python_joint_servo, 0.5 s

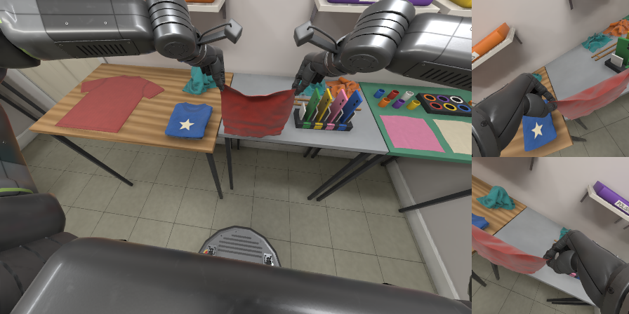R joints 115 43 -100 111 68 -64 80, 528 -106 266, 9 21 -97, 100 0 9, 0, tips 10 45 123, 22 49 125, 7 45 62, -10 43 56, -22 41 51. L joints 121 42 -107 111 71 -61 79, 529 117 266, 8 -17 -98, -100 0 -9, 0, tips 15 -40 125, 17 -53 126, 7 -45 62, -10 -43 56, -22 -42 51. Torso joints 260. Base. Head 8 54. Camera 98 10 555, 52 8 -85, 14 -99 -1
right.servo_j([2.005, 0.747, -1.747, 1.939, 1.188, -1.121, 1.388])
right.gripper.move(0.000)
right.move_thumb(0.010, 0.045, 0.123)
right.move_index(0.022, 0.049, 0.125)
right.move_middle(0.007, 0.045, 0.062)
right.move_ring(-0.010, 0.043, 0.056)
right.move_little(-0.022, 0.041, 0.051)
left.servo_j([2.109, 0.737, -1.873, 1.932, 1.232, -1.072, 1.381])
left.gripper.move(0.000)
left.move_thumb(0.015, -0.040, 0.125)
left.move_index(0.017, -0.053, 0.126)
left.move_middle(0.007, -0.045, 0.062)
left.move_ring(-0.010, -0.043, 0.056)
left.move_little(-0.022, -0.042, 0.051)
torso.move(0.260)
base.move(0.000, 0.000, 0.000)
head.move(0.139, 0.943)

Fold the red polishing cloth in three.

right.servo_j([1.944, 0.747, -1.766, 1.941, 1.135, -1.100, 1.412])
right.move_thumb(0.016, 0.058, 0.118)
right.move_index(0.019, 0.035, 0.119)
right.move_middle(0.007, 0.044, 0.063)
right.move_ring(-0.010, 0.044, 0.056)
right.move_little(-0.021, 0.041, 0.051)
left.servo_j([2.044, 0.738, -1.889, 1.933, 1.181, -1.044, 1.405])
left.move_thumb(0.017, -0.057, 0.118)
left.move_index(0.019, -0.036, 0.119)
left.move_middle(0.007, -0.044, 0.063)
left.move_ring(-0.010, -0.044, 0.056)
left.move_little(-0.021, -0.041, 0.052)
head.move(0.139, 0.942)
